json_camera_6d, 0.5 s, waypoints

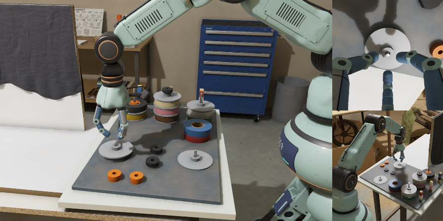R -149 63 872, -1 91 41, -37 37 -85, 34, tips 0 -25 146, 21 12 146, -21 12 146. Base. Camera 554, 2 -91 -41
{"arm": {"position": [-0.149, 0.063, 0.872], "rotation": [0.928, 0.157, -0.339, -0.373, 0.373, -0.849], "gripper": 0.034, "thumb": [0.000, -0.025, 0.146], "index": [0.021, 0.012, 0.146], "middle": [-0.021, 0.012, 0.146]}, "base": [0.000, 0.000, 0.000]}

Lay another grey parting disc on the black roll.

{"arm": {"position": [-0.150, 0.071, 0.875], "rotation": [0.928, 0.158, -0.338, -0.373, 0.370, -0.851], "gripper": 0.037, "thumb": [0.000, -0.026, 0.147], "index": [0.022, 0.013, 0.146], "middle": [-0.023, 0.013, 0.146]}, "base": [0.000, 0.000, 0.000]}
